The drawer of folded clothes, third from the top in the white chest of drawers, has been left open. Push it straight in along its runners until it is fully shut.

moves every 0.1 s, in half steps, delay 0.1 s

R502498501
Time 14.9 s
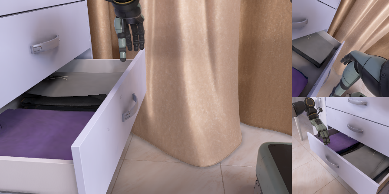C523 R487544434500600500515500599096t515488623i521606624m504606625r487607622e511496405

R510498519494492503500
R522498548486480508500
R534502571482468513500
R542510577484462516500
R549518572490458518500
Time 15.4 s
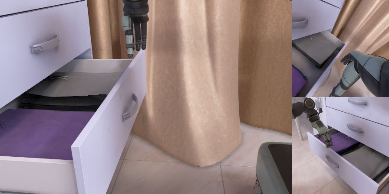C523 R491545444495599490498509600096t515488623i521606624m504606625r487607622e523495418

R553526565498458517500
R555532557500458516500
R555536550502458517500
R554542543501456519500
R553544536503456520500
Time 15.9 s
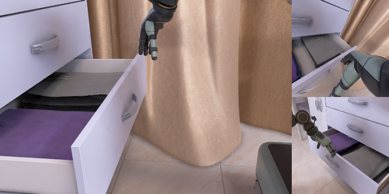C523 R502553456486598486464508593096t515488623i521606624m504606625r487607622e547503431

R552546530504458518500
R548546521504458518500
R543548512507458517500
R538548505507458517500
R533548498508458518500
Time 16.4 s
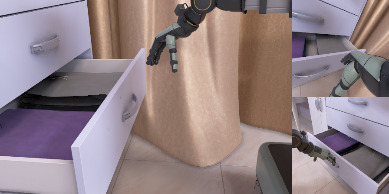C523 R512564460478596483435498576096t515488623i521606624m504606625r487607622e566515439

R526546489508458518500
R519544481511460517500
R511542472514460517500
R505540466516460516500
R498536462519460515500
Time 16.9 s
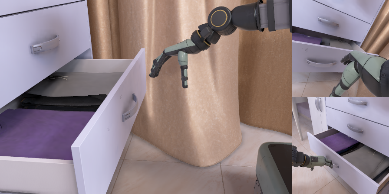C523 R515574456471594484416483551096t515488623i521606624m504606625r487607622e576527440

R493532462521462516500
R491528463524462515500
R490524467526464514500
R488522475526464514500
R490516485527468513500
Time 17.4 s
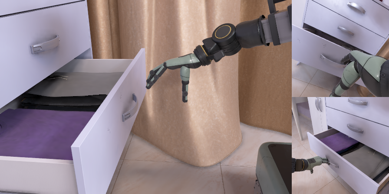C523 R513581448464593492408466520096t515488623i521606624m504606625r487607622e578535438

R490512497530470512500
R495506502525478509500
hold
hold
hold
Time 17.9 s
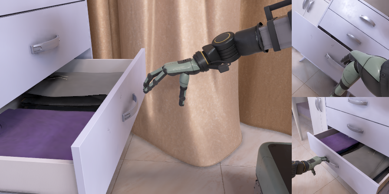C523 R511583448459591500409459501096t515488623i521606624m504606625r487607622e577539439

hold
hold
hold
R502496501
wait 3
R482498504
R460498506
R445498509
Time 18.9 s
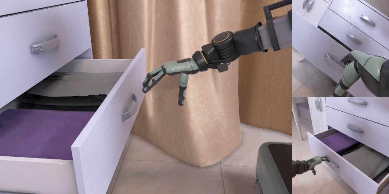C523 R509582449459591500409459501096t515488623i521606624m504606625r487607622e575539440

R442498510500500500500
R442498510
R440498510
R433498511
R417502514r499506499
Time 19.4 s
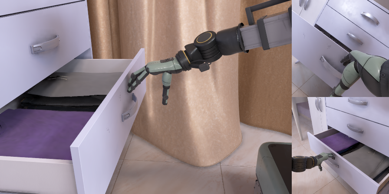C523 R496582450458591501409458501096t515488623i521602625m505599626r488600623e563539442

R399504518i500505498m499509498r499509498
R388502519m499511498r499510497
R380502519i499506498m499512498r499512497
R378502520i499507498m499513498r499513496
R378502520i500507497m499514497r499514496
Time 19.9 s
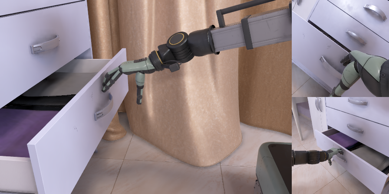C523 R471582454459591501409459501096t515488623i521605624m504602626r488602623e542541446

R380500519m499513497r499513496
R385498519i500505498m499513497r499513496
R392498519r499514496
R407498516m499513497r499514495
R423498513i500503499m499513496r499514495
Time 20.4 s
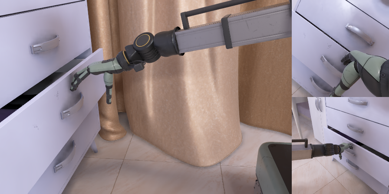C523 R450583457459591501409459501096t515488623i521608623m504605626r488605622e519542451

R441496509i500501499
R454496509r499513495
R465496506500498500500i500499500r499514495
R472496505i500498501m500512497
R475496505i500498502r500514495
